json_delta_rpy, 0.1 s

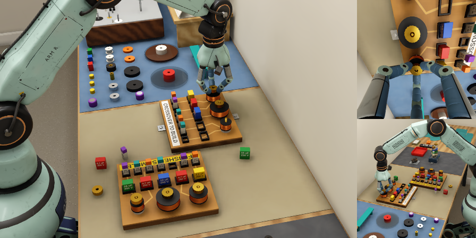R 516 190 69, -1 0 -100, -80 60 0, 19, tips 0 -18 146, 15 8 146, -15 9 146. Base. Camera 224 -832 809, 14 77 -63, 98 -21 -5

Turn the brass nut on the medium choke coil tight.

{"arm": {"rotation": {"roll": -0.5, "pitch": 0.0, "yaw": -11.9}, "grip": 0.03, "thumb": {"thumb_x": 0.0, "thumb_y": 1.2, "thumb_z": 0.1}, "index": {"index_x": -1.2, "index_y": 0.0, "index_z": -0.9}, "middle": {"middle_x": 1.0, "middle_y": 0.0, "middle_z": -1.0}}}
